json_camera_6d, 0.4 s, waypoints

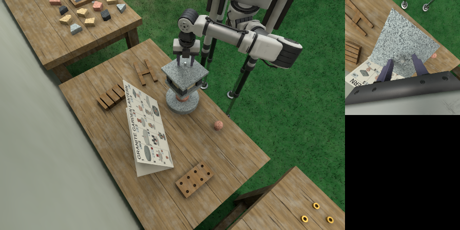R 60 -245 924, 1 46 89, 100 7 -4, 51. Base. Camera 1042, 0 -46 -89
{"arm": {"position": [0.060, -0.245, 0.924], "rotation": [0.081, -0.886, 0.456, 0.997, 0.069, -0.042], "gripper": 0.051}, "base": [0.000, 0.000, 0.000]}

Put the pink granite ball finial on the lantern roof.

{"arm": {"position": [0.087, -0.239, 0.877], "rotation": [0.080, -0.887, 0.455, 0.997, 0.068, -0.043], "gripper": 0.074}, "base": [0.000, 0.000, 0.000]}
